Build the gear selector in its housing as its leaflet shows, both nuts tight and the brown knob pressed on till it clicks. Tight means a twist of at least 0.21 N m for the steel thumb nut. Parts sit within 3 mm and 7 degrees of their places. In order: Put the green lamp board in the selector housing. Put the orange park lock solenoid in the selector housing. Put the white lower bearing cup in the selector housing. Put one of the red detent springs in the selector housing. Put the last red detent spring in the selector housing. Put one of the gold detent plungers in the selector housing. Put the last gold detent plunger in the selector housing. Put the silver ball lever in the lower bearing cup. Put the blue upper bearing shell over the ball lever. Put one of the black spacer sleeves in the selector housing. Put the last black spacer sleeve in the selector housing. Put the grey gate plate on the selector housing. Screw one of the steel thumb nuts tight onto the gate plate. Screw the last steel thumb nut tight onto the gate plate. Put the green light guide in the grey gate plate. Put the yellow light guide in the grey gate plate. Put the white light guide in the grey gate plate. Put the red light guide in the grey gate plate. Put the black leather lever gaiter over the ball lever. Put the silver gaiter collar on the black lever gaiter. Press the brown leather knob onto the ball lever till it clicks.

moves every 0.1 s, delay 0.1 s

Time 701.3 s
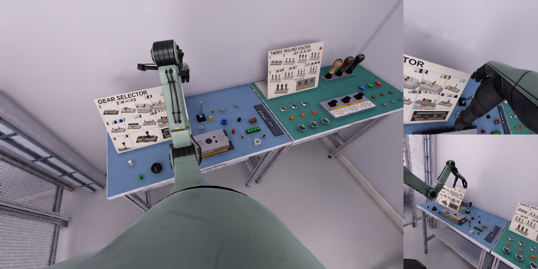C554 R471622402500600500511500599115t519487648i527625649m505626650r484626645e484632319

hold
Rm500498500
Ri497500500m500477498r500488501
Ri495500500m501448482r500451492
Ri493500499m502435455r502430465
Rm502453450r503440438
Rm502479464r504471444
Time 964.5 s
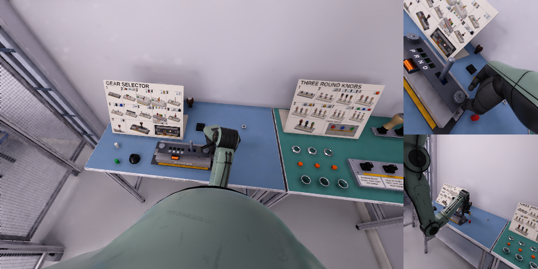C555 R508676360500600500477500597014t517533648i520579650m508552588r487548579e504664260

R467500492t510501501
R474501488t516509500
R489500482501500500500t513516499
R505500477t503505499
R515500478t498500500
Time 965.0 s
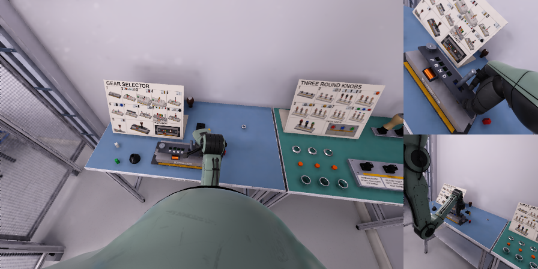C555 R497676353501600500477500597014t522533649i521580650m508552589r487548579e502665253

R521500491t496498500
R524500505m500500501
R530501509
R539501508
R531501511i497486498
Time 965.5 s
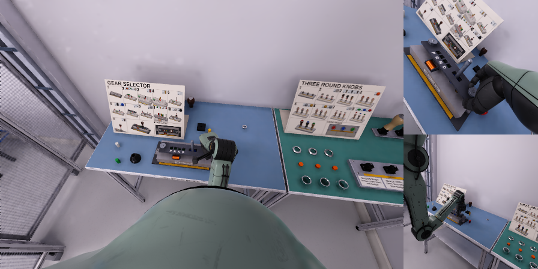C554 R505676350499600501475499597018t520533649i523587651m508552589r487548579e504665251

R510499518i500490499
R492499524i500498500
R484500523i500501500
R481500509
R477499494
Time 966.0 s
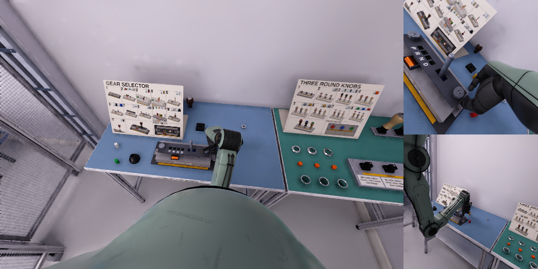C554 R510676360500600500477500597014t520533649i520579650m508552590r487548579e505664261

R472499491
R468499493t510501501
R474500488t515509500
R488501482t513516499
R505501477t503506499
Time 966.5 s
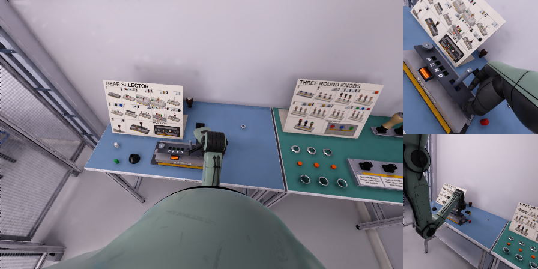C554 R497676356500600501476499597018t519529649i520579650m508552590r487548579e502665256

R515499478t498501500
R520499491t496498500
R523501505
R531501509
R539501508
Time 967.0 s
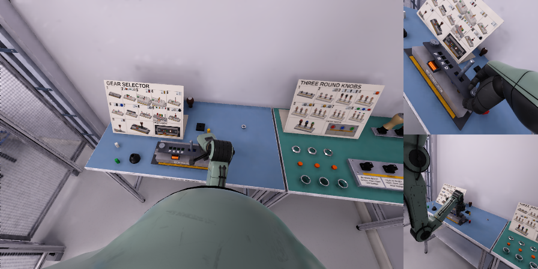C554 R503676349499600501475499597015t520533649i523581650m508552590r487548579e502665250

R531501511i498487498
R512500517i500490498
R498499514i500498500
hold
R499500501i500501500
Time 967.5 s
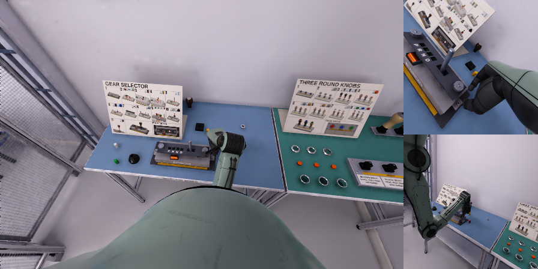C554 R512676356499600500476499597014t520532649i520578649m508552590r487548579e504664258

R502499500i500501500
R500499501
R494500509
R488501516
R481500508
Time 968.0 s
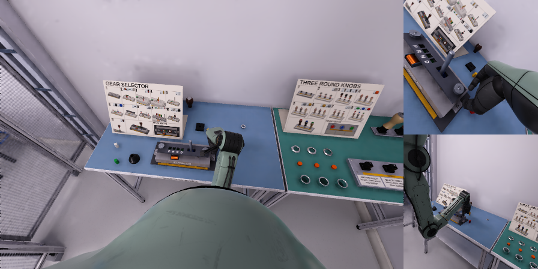C554 R511676358500600501477499597015t520532649i521580650m508552590r487548579e504664259

R476500496
R472500492
R468499492t511502501
R475500488t516510500
R489500482t514516499
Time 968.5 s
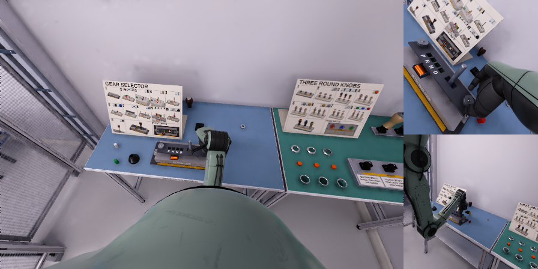C554 R498676358500600500476500597027t511520649i521580650m508552590r487548579e501665258

R504501477t503505499
R514500478t498500500
R520499491t496498500
R524500505
R530501510
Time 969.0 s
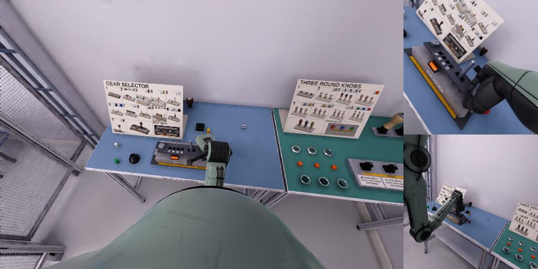C554 R500676349499600501476499597014t521534648i522581650m508552590r487548579e500665249

R539501509i496498499
R531501511i497487498
R511499518i499490498
R492498524i500498500
R483500522
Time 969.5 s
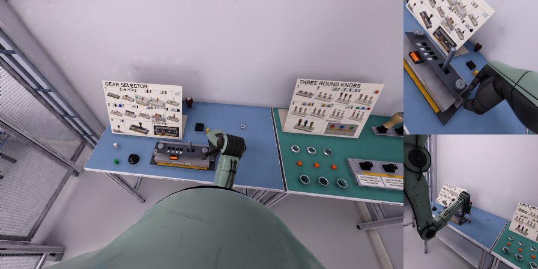C554 R512676355499600501476499597014t520533648i520579650m508552590r487548579e502665257

R480501509i500501500
R478500495i500501500
R473499491
R468499492t510501501
R474500488t516509501
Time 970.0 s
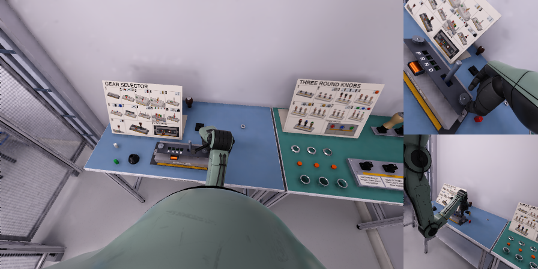C554 R502676359500600500477500597022t507525648i520579650m508552590r487548580e501664259

R488500482t514516499
R504500477t503506499
R514500478t498500500
R520500491t496498500
R524500505
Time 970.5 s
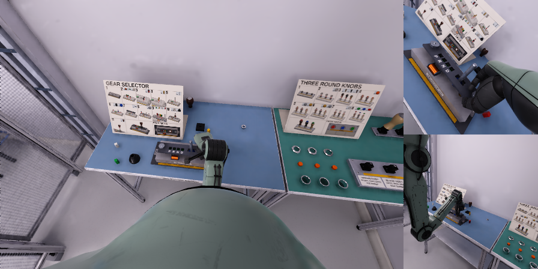C554 R498676350500600501477499597012t523535648i520580650m508552590r487548579e501665248

R531501509
R539501508
R531501511i498486498
R511499518i500489498
R492498524i500498500
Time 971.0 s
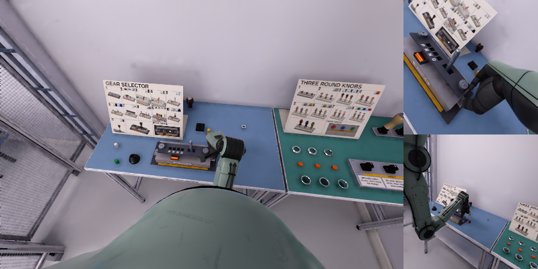C554 R512676352499600501476499597015t520533648i520581650m508552590r487548580e502665254

R483500523
R480501509
R478500494i500501500
R473499491
R468499493t510501501
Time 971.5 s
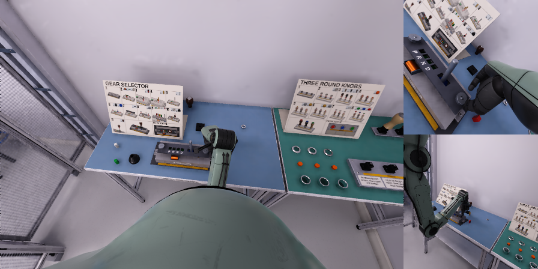C555 R505676359500600500477500597015t511532648i520579650m508552590r487548580e502664259

R474500488t515509500
R487500484t513516499
R499500487t503505499
R503499494t498500500
R502500498
